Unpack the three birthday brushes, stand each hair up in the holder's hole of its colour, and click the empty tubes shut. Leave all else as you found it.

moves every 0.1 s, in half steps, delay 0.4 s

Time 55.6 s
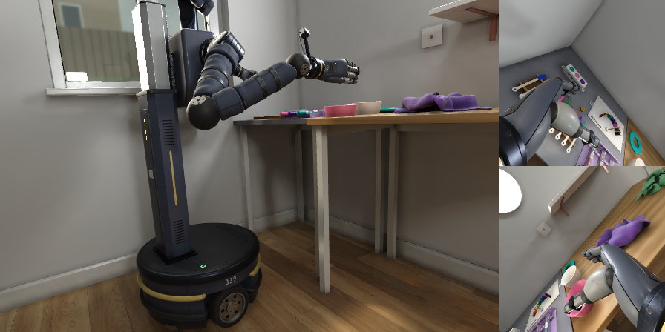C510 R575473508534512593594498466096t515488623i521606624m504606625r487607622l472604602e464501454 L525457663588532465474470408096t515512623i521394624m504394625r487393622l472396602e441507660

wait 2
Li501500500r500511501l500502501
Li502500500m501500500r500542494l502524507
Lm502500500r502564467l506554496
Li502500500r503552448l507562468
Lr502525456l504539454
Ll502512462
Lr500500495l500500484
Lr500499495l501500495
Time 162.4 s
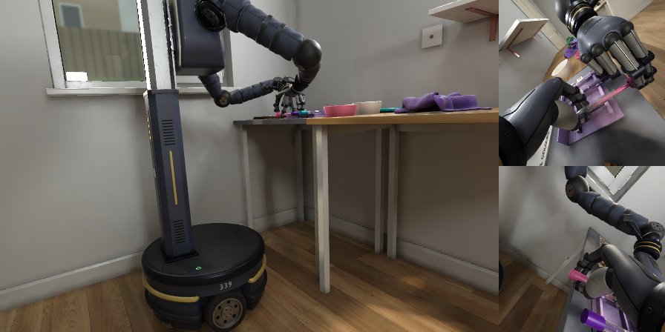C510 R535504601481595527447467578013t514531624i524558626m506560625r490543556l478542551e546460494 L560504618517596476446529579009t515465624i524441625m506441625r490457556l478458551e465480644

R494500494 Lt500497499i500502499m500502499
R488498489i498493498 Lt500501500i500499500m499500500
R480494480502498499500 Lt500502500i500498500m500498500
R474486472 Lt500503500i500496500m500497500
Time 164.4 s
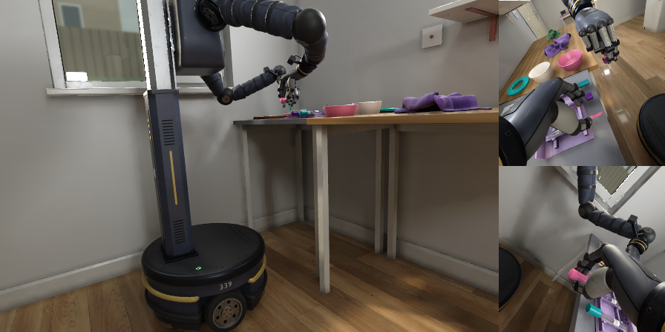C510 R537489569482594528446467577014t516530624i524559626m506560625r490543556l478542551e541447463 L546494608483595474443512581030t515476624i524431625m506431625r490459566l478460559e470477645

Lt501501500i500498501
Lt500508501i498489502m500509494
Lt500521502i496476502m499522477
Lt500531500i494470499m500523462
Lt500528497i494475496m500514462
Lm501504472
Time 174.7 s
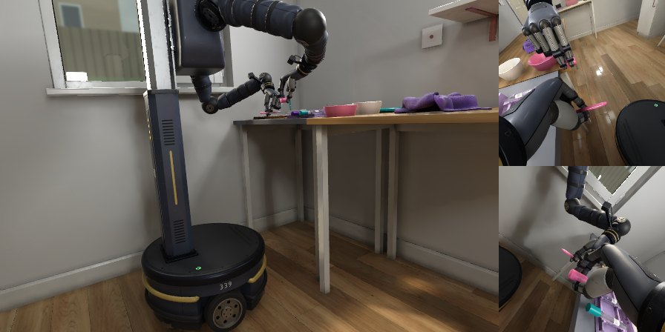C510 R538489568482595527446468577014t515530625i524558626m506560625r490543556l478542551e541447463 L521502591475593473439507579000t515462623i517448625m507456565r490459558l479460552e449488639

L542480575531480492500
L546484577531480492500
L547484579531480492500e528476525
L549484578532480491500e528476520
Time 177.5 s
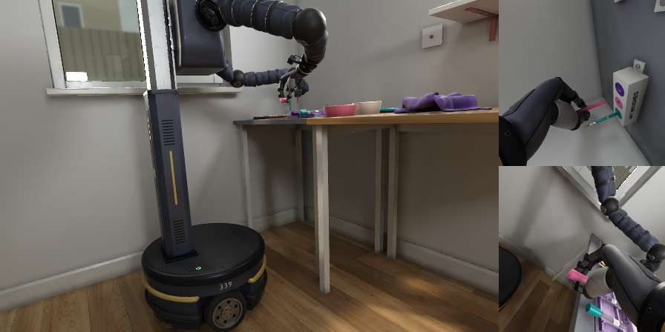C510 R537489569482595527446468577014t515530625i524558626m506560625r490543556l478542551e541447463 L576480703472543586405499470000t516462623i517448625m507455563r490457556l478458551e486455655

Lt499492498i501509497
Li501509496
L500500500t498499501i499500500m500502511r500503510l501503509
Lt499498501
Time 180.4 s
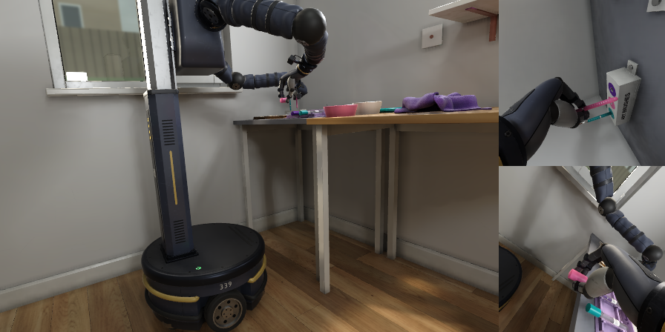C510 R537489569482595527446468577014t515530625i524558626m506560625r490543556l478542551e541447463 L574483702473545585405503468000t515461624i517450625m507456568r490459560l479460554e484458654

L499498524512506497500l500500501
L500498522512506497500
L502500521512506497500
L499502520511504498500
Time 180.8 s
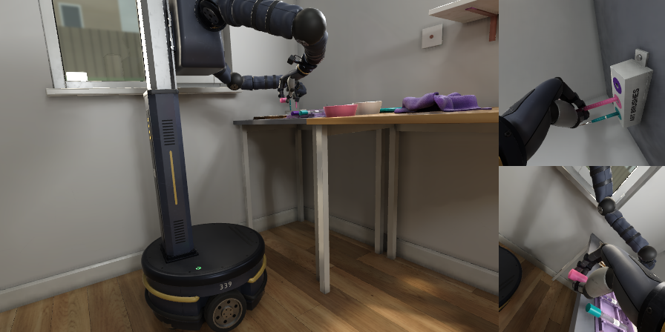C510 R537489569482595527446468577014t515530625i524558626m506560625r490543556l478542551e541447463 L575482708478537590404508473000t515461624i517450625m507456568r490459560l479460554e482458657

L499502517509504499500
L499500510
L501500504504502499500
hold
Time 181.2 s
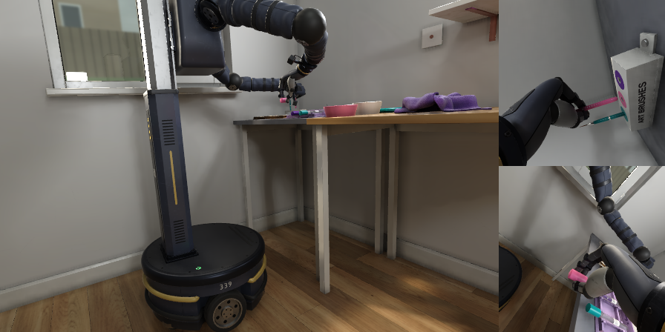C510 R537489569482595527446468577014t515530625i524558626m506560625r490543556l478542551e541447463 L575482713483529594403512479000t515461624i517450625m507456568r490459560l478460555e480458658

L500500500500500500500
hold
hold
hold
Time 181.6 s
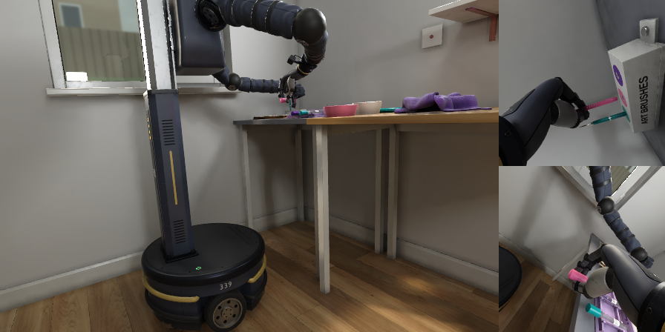C510 R537489569482595527446468577014t515530625i524558626m506560625r490543556l478542551e541447463 L575482716485524596403514481000t515461624i517450625m507456568r490459560l478460555e480458659

L498500501
L497504499
L497508499
L499510498
L498512497
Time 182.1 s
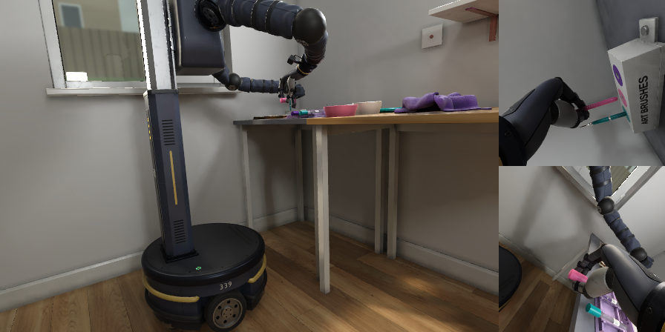C510 R537489569482595527446468577014t515530625i524558626m506560625r490543556l478542551e541447463 L575482716485524596403514481000t515461624i517450625m507456568r490459560l478460555e480458659

L499512496498500501500
L498510494497500502500
L497506492495502503500e496498508
L496506491493502504500
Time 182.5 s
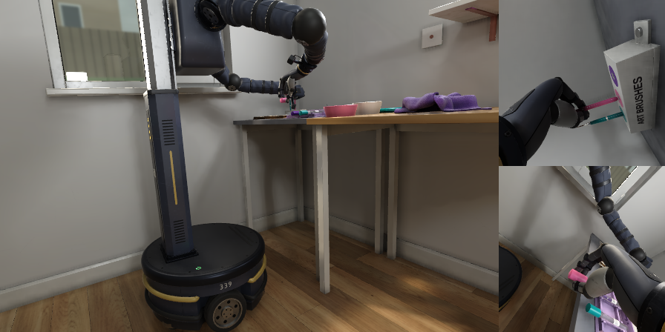C510 R537489569482595527446468577014t515530625i524558626m506560625r490543556l478542551e541447463 L575483716485524596403514481000t515461624i517450625m507456568r490459560l478460555e480458659

L498506489492502505500
L497508488492502505500
L498510489492502505500
L497512492492502505500
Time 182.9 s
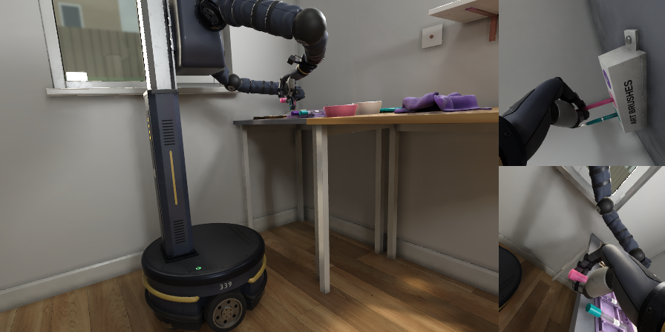C510 R537489569482595527446468577014t515530625i524558626m506560625r490543556l478542551e541447463 L574485714485526595402511482000t515461624i517450625m507456568r490459560l478460555e479459659

L498514494493502504500
L498516497495500503500
L499514498
L500510500
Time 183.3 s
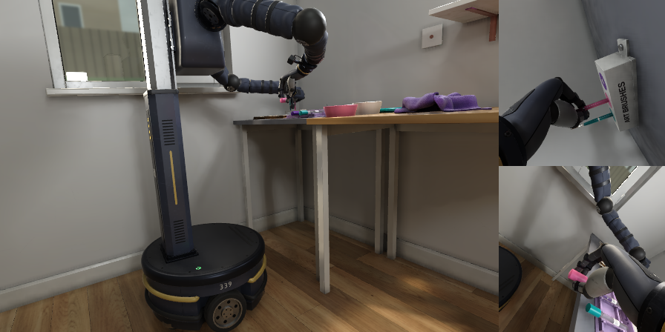C510 R537489569482595527446468577014t515530625i524558626m506560625r490543556l478542551e541447463 L574488712485532594402506483000t515461624i517450625m507456568r490459560l478460555e478459660

hold
hold
hold
Lt500497499i500503499
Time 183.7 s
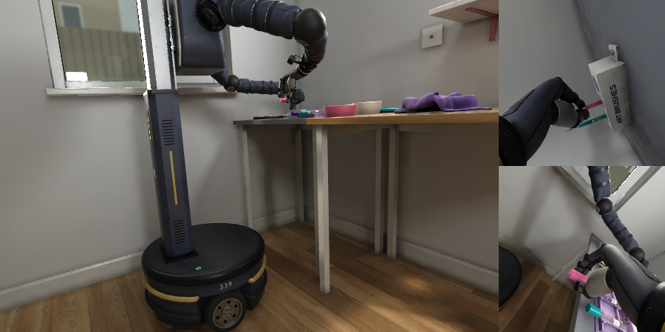C510 R537489569482595527446468577014t515530625i524558626m506560625r490543556l478542551e541447463 L573491711485534593402504483000t515461624i517449625m507456568r490459560l478460555e478460659

Lt499500500i500499500
Lt500502500
Lt500503500i500497500
Lt501508500i499490500m500500502r500500502l500500501
Lt500506500i498490500m500500504l500500502
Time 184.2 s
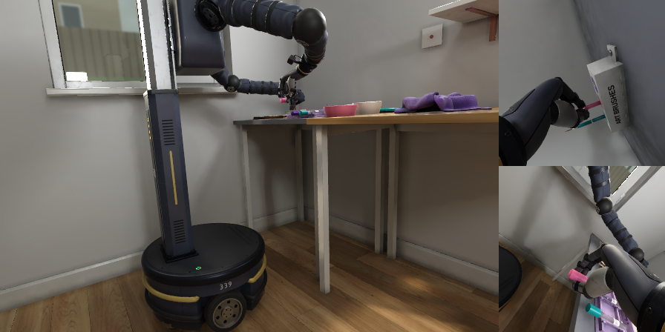C510 R537489569482595527446468577014t515530625i524558626m506560625r490543556l478542551e541447463 L574491711485534593402504483000t515461624i517449625m507456568r490459560l478460555e478460659

Lm500500505
Lm500501503r500500502l500500502
Lm500500502r500500502
Lr500500502
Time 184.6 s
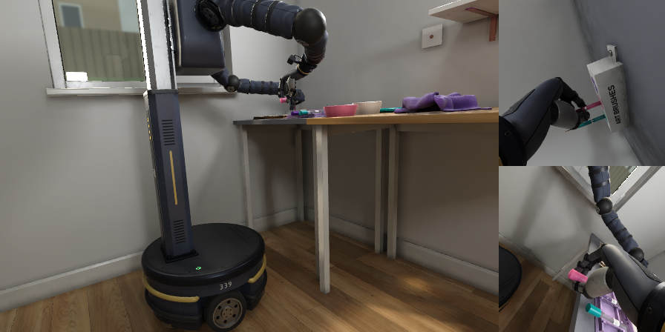C510 R537489569482595527446468577014t515530625i524558626m506560625r490543556l478542551e541447463 L574491711485534593402504483000t515464624i517446625m507456568r490459561l478460555e478460659

Lm500500501r500500502l500500501
hold
L501500497r500501501
L500498493r500501501l501501501
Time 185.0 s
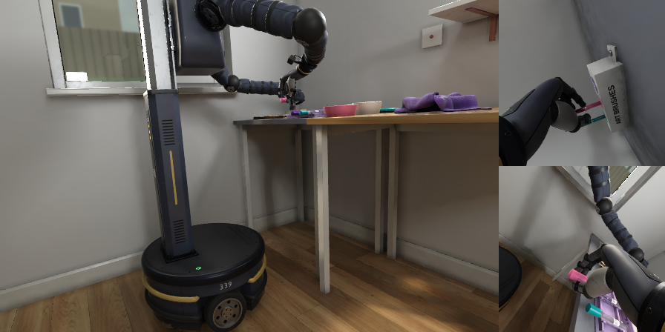C510 R537489569482595527446468577014t515530625i524558626m506560625r490543556l478542551e541447463 L574491711485534593402504483006t515468624i515438625m507457573r490459563l478460558e478460659

L502496482
L505494468
L507486452496504501500
L506474441491508501500
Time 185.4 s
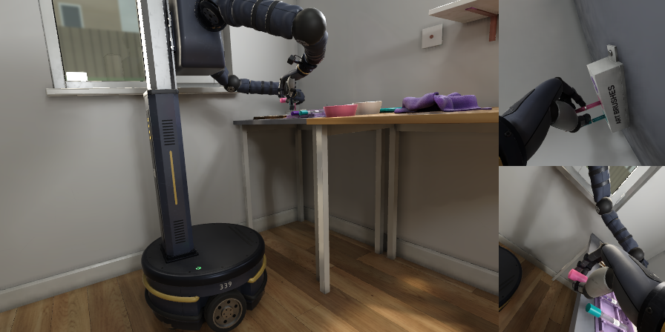C510 R537489569482595527446468577014t515530625i524558626m506560625r490543556l478542551e541447463 L574491711485534593402504483006t515469624i515438625m507457574r490459565l478460559e478460659

L503458436485512503500
L503446431479518504500
R499500503 L502446434476522504500e483486525
R499502506499500503500 L498458439473524503500
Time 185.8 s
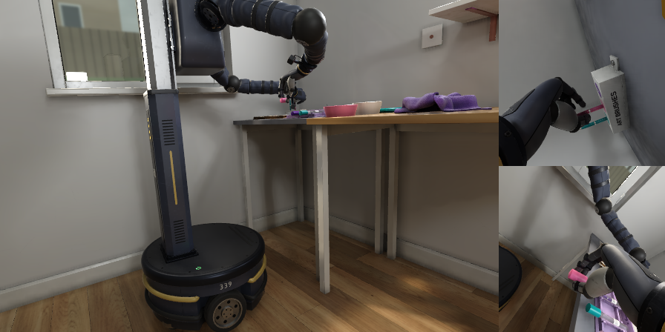C510 R537489569482595527446468577014t515530625i524558626m506560625r490543556l478542551e541447463 L575490704486535593401503484006t515469624i515438625m507457574r490460566l479461559e478461658

R499504513498500504500 L494478444472524504500
R498506523494500506500 L492496448472524504500
R498506533493500507500 L490506449472524504500
R496508538494500509500 L491508451472526504500
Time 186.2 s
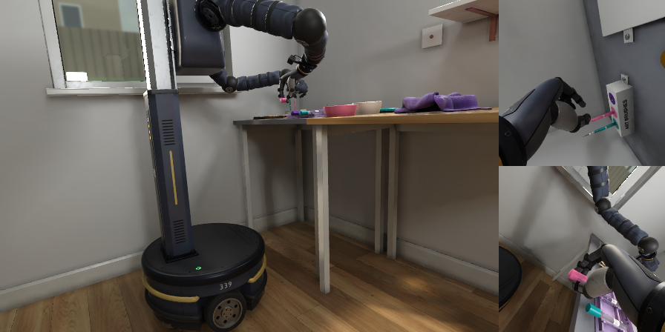C510 R537489569482595527446468577014t515530625i524558626m506560625r490543556l478542551e541447463 L576480690497548588400500496006t515469624i515438625m507457574r490460566l479461559e475460661

R495510539494498509500 L491510451473526506500
R496510538492498510500 L491510451472524504500
R496510538492500510500e515508545 L491510451472524504500
R496510538492500510500e514506543 L490510452472524504500
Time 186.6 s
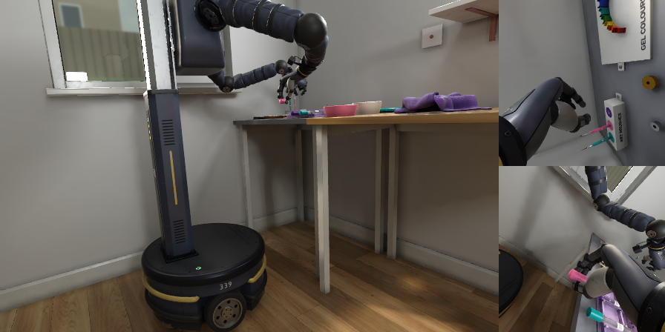C510 R537490572478595524447468578014t515530625i524558626m506560625r490543556l478542551e543449469 L575478679509562578401498513006t515469624i515438625m507457574r490460566l479461559e471460665

R496510538494500509500e512506544 L490510452473524506500
R496508538494500509500 L491510451472524504500
R495510539492500510500 L493510452472524504500
R495510539492500510500 L493512452472526504500
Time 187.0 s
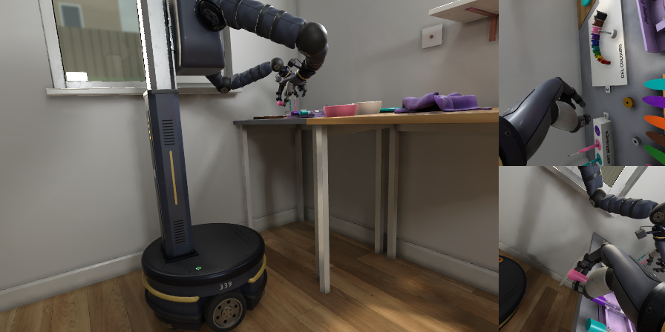C510 R536492580471594519448468579014t515530625i524558626m506560625r490543556l478542551e546452479 L574481667519577560405499531006t515469624i515438625m507457574r490460566l479461559e467460667

R496510538494500509500 L493512452472526504500
R497510535494500509500 L491512451472524504500
R501510531494500509500 L491512451473524506500
R507512524496500508500 L494512451472524504500
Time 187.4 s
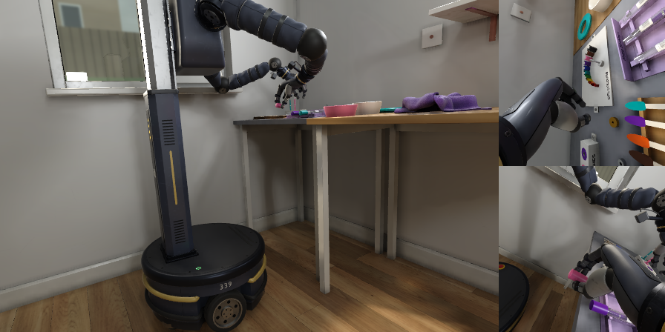C510 R535495589464592513451469581014t515530625i524558626m506560625r490543556l478542551e549454489 L572484654526589536413505549006t515469624i515438625m507457574r490460566l479461559e465461668

R512514518496500508500 L494516454473524503500
R513516513494500506500 L493522457476524504500
R515514512496500505500 L495530463478520503500
R514514510496498505500 L496540469481516503500
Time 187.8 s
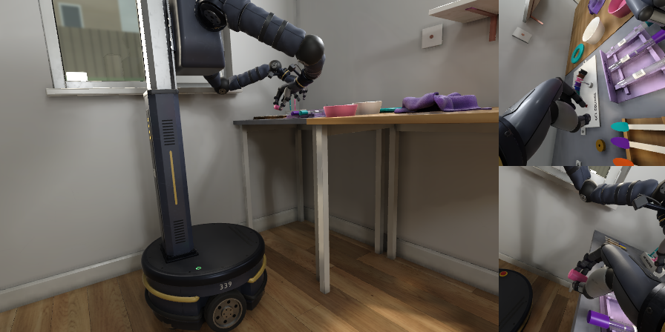C510 R534497597457590508453470583014t515530625i524558626m506560625r490543556l478542551e549456499 L570487643528595512423514563006t515469624i515438625m507457574r490460566l479461559e464462667

R511510509 L496540476485514503500
R507508507498500501500 L498530487489510502500
R505504504498500501500 L499518491494504502500
R503502501
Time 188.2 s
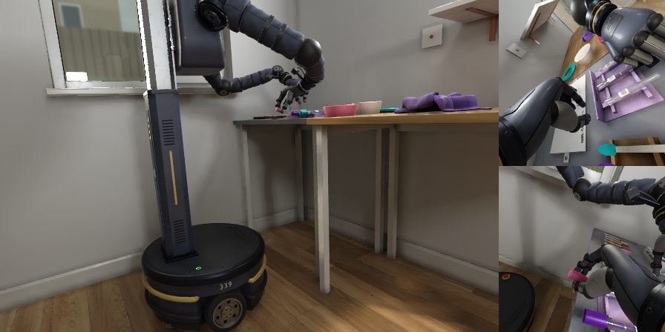C510 R536500600453588505454470584014t515530625i524558626m506560625r490543556l478542551e549457505 L569491633526596490434525571006t515469624i515438625m507457574r490460566l479461559e466465664

hold
hold
R503500501502504499500 L500504500
R504500502502506496500 L502510499
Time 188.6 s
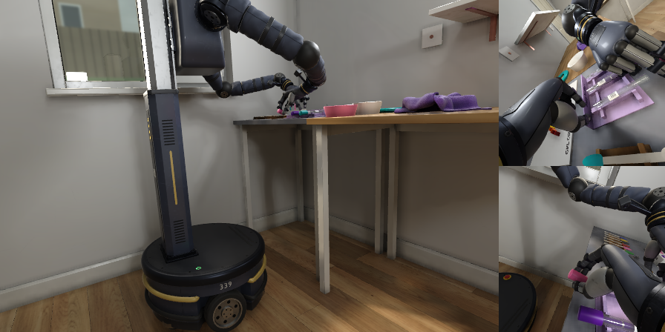C510 R538502602451587503454471584014t515530625i524558626m506560625r490543556l478542551e548457509 L568498629523595481439530574006t515469624i515438625m507457574r490460566l479461559e467467660

R507500503 L501520497
R508500504 L499524498
R510500508 L500526500
R508500509 L500522500
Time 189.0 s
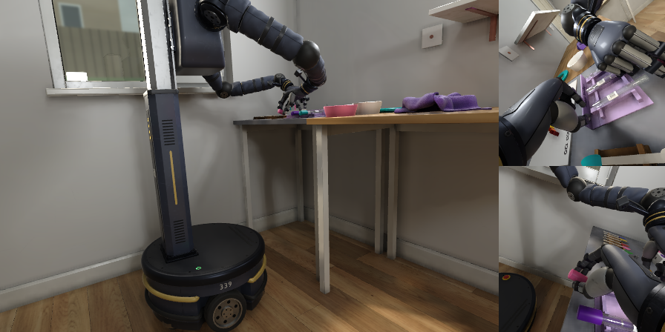C510 R539502602451587504455471584014t515530625i524558626m506560625r490543556l478542551e548457509 L568498629523595480439530574006t515469624i515438625m507457574r490460566l479461559e467468660

R506504506 L499512498
R503506501502502499500 L496504498
R500506500504502495500 L496500498
R500504500508500490500
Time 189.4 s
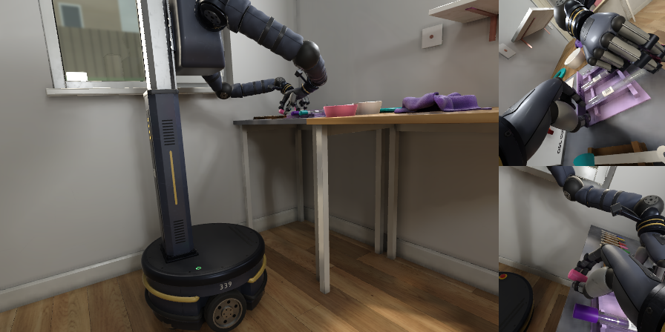C510 R541502603452588505456471585014t515530625i524558626m506560625r490543556l478542551e548457509 L569504629523595480439530573006t515469624i515438625m507457574r490460566l479461559e467469659

R499504498511500483500e503498479
R498504497515500478500
R498502497516500477500
R496502498517500479500 L499498498
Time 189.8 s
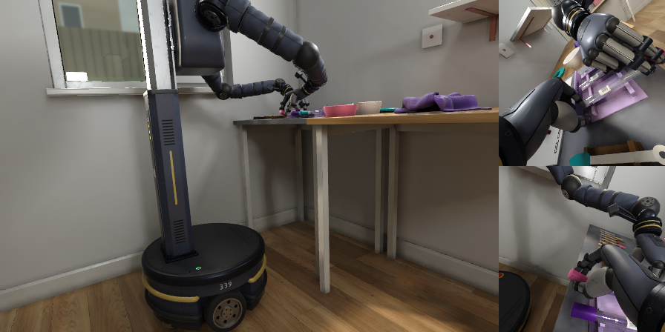C510 R541503604454589507456470585014t515530625i524558626m506560625r490543556l478542551e548457510 L568505628523595480439530573006t515469624i515438625m507457574r490460566l479461559e466470658

R500502500516500480500
R502500503514500481500
hold
R500500500502500496500
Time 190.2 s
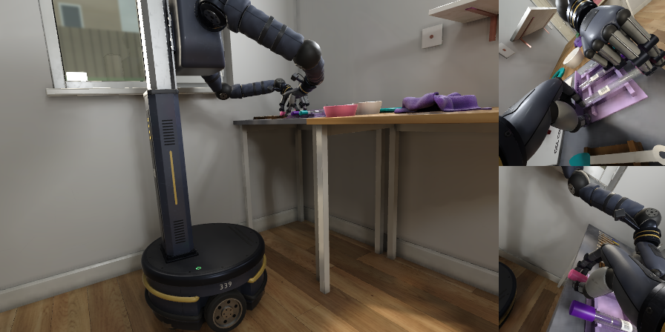C510 R541504604468593517451468581014t515530625i524558626m506560625r490543556l478542551e548458504 L568505628523595480439530573006t515469624i515438625m507457574r490460566l479461559e466470658

hold
hold
Rt501506498i499495498m500499499
Rt501500500i500499500m500499500
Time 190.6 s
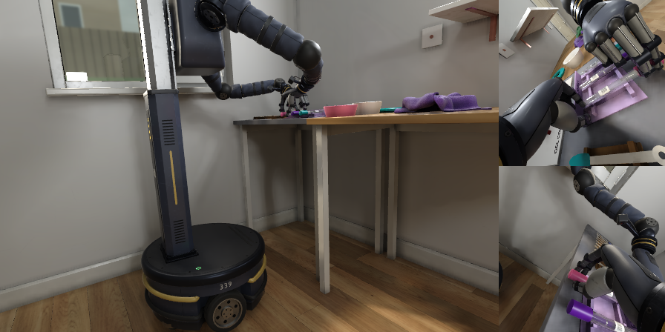C510 R542504604478594525447467579014t515530625i524558626m506560625r490543556l478542551e547459500 L568505628523595480439530573006t515469624i515438626m507457574r490460566l479461559e466470658

Rt500499500i500502500m500502500 Li500499500
Rt500498500i500503500m500503500
Rt500497500i500504500m500504500
Rt500493499i500511499m500508500r500499502l500499501
Ri500511499m500508500r500498505l501497503
Rt500497500r500499504l501498505
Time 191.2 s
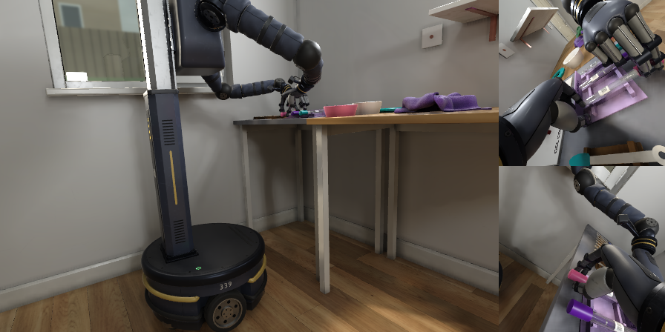C510 R542504604478594525447468579017t515528625i524559626m506561625r490543556l478542551e547459500 L568505628523595480439530573006t515469624i515438625m507457574r490460566l479461559e466470658

Ri500503500r500497504
Rr500498504l500500502
R495498496l500500502 L500500500500502500500
R486498490502500499500i500499500 L501500502500506500500
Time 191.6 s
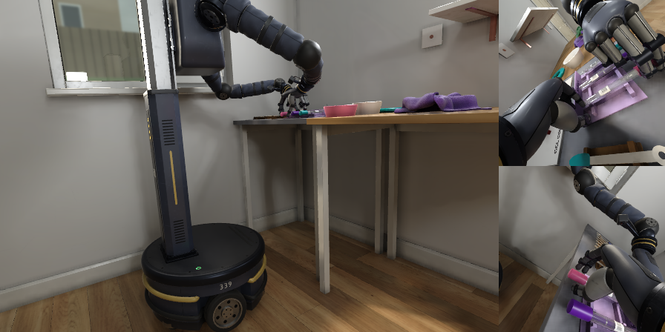C510 R542504604478595525447468579028t515524625i524566626m506567625r490543557l478541551e547459500 L568505628523595480439530573006t515469624i515437625m507457574r490460566l479461559e466470658

R476500482505502497500r500500502l501500502 L501500502500508500500
R470498477507502496500e494500461 L500500500500508500500
R466498477508502495500r500500502l500500502e492498459 L500498500500508500500
R468498485512502492500r500501501l500500502 L501498502502508499500
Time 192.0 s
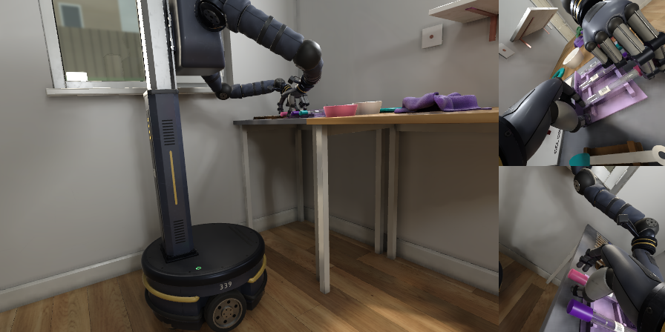C510 R542504604478594525447468579034t515522625i524572625m506571625r490540563l478539556e547459499 L568505628523595480439530574006t515469624i515437625m507457574r490460566l479461559e466470658

R473496496517504489500 L501500502500508500500
R481494508522506486500 L502500499500508500500
R485494514523506485500 L500500500500510500500
R487496513520506487500 L500500500500510500500
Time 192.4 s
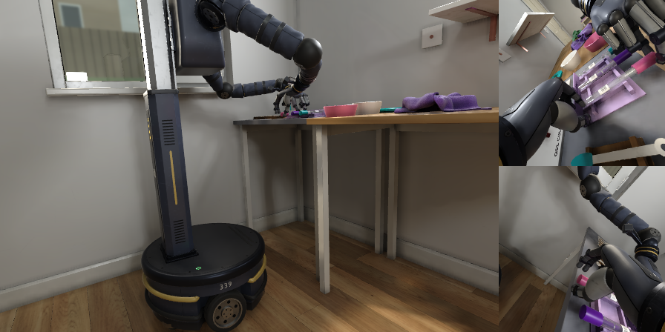C510 R537504600481594528447466578034t515522625i524571625m506571625r490540565l479539558e546459492 L568505628522595479443530577006t515469624i515437625m507457574r490460566l479461559e468469658

R496496512513504491500 L501500502500506500500
R510496515 L500500500
R520498516 L495502496
R530498516 L489506491
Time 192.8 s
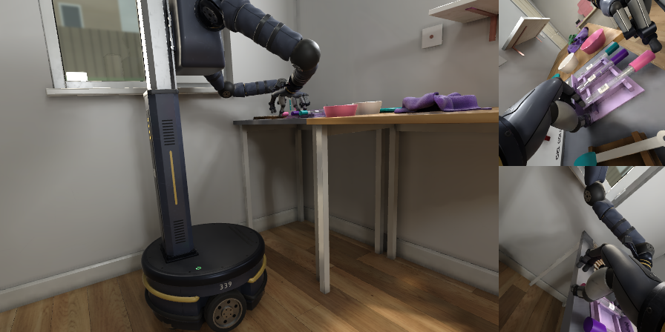C510 R532503601492590543446460574034t515522625i524571625m506571625r490540566l478539560e542462486 L568505628520595478449530581006t515469624i515437625m507457574r490460566l479461559e471467657

R534496516 L484508487i500501500
R538496518t492499500 L480510484
R537496516t488497500 L482512483
R532496512t481496500 L482514483i501504499
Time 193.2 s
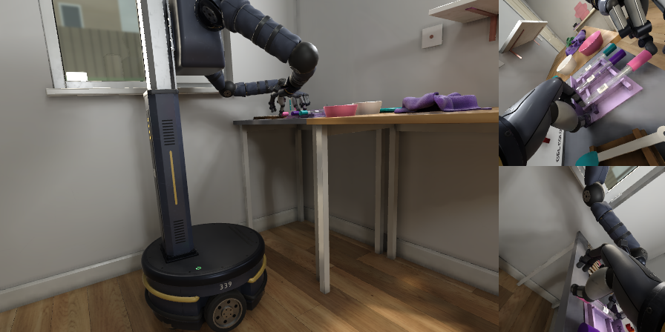C510 R533502604496588548446457573034t517522625i524571625m506571625r490540566l478539560e542463487 L568505628520595477451530582007t515469624i515437626m507457574r490460566l479461559e471467657

Rt473496500 L483514482i501505499
R523498509t469495501 L483514482
Rt466495501 Li501505499
Rt463496500 Li501505499
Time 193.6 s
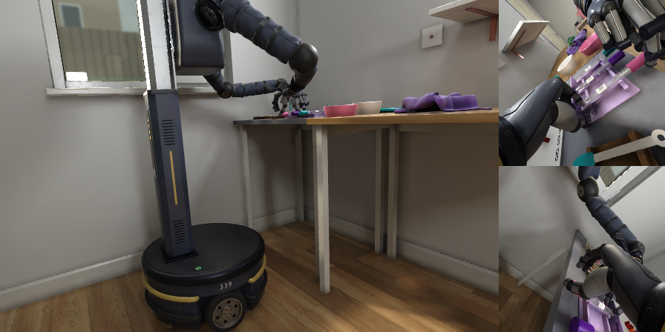C510 R537502606494588547447457573031t535525623i524571625m506571625r490540566l478539560e542463490 L567505628522595478450530581008t515469624i515435626m507457574r490460566l479461559e469468658

Rt461496499 Li501506499
Rt460496499
R515500505504500492500t460496498 L487512484i501506498
R498502497t460496498 L497506492i501506498
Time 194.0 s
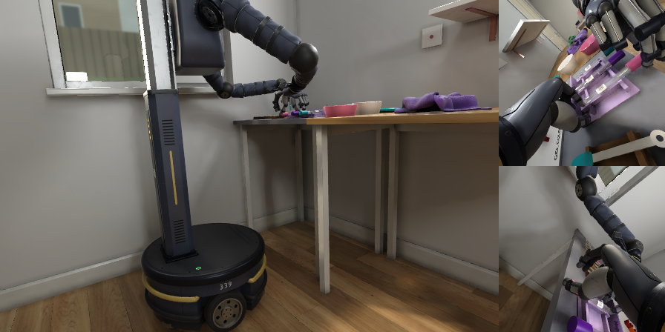C510 R538501607494588547447457574032t536524622i524571625m506571625r490540566l478539560e543463491 L567505628522595478449530581007t515469624i515436626m507457574r490460566l479461559e469468658

R486504490t461496497e499498484 L499504496501504504500
R486502490t467497496 L499504496499496503500
R482498488 L499504498501488502500
R475498483t481499496 L500502500501480502500
